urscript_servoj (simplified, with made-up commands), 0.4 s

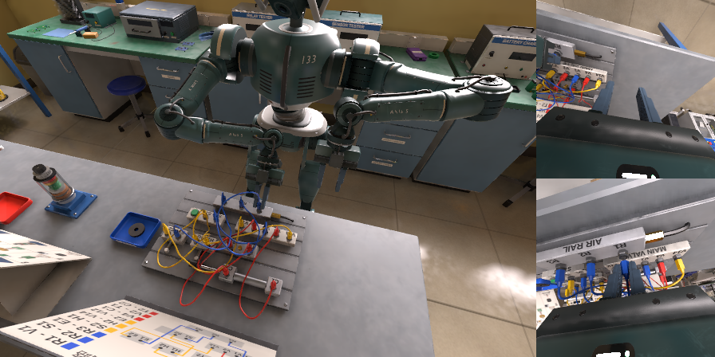R joints 74 15 -103 118 29 -95 106, 417 -3 72, 66 -1 -75, 1 100 -1, 13. L joints 108 57 -106 138 77 -79 82, 369 190 175, 32 0 -95, 0 100 0, 40. Torso joints 386. Base. Camera 860 141 710, -65 -17 -74, -27 96 1
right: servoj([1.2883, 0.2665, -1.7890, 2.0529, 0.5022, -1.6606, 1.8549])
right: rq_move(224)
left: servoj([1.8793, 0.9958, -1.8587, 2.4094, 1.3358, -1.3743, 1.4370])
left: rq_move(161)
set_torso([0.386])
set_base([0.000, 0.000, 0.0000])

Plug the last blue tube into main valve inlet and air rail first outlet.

right: servoj([1.2680, 0.2666, -1.8060, 2.0337, 0.4775, -1.6400, 1.8575])
right: rq_move(254)
left: servoj([1.8785, 0.9957, -1.8588, 2.4056, 1.3371, -1.3732, 1.4334])
set_base([0.000, 0.000, 0.0001])
